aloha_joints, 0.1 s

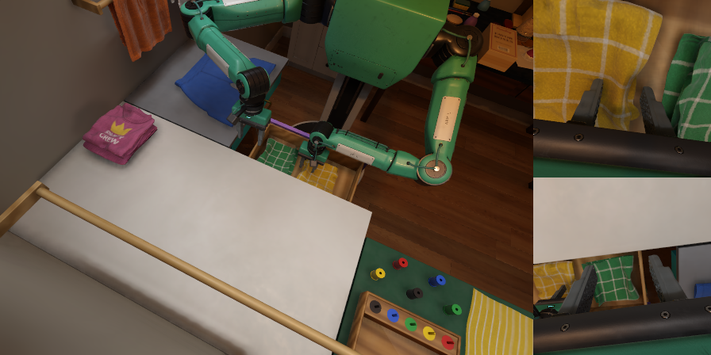R joints 80 53 -78 112 -98 90 58, 559 -245 941, 11 5 -99, 1 -100 -5, 60. L joints 60 15 -98 106 53 -84 95, 414 -38 700, 7 0 -100, 0 -100 0, 44. Torso joints 596. Base. Camera 1071 -24 1664, -48 -13 -87, -41 91 9
[1.050, 0.254, -1.707, 1.842, 0.932, -1.469, 1.658, 0.40, 1.390, 0.926, -1.361, 1.962, -1.715, 1.568, 1.008, 0.55, 0.596, 0.000, 0.000, 0.000]

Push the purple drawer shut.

[1.047, 0.244, -1.706, 1.834, 0.931, -1.470, 1.659, 0.40, 1.390, 0.926, -1.361, 1.962, -1.715, 1.568, 1.008, 0.55, 0.596, 0.000, 0.000, 0.000]
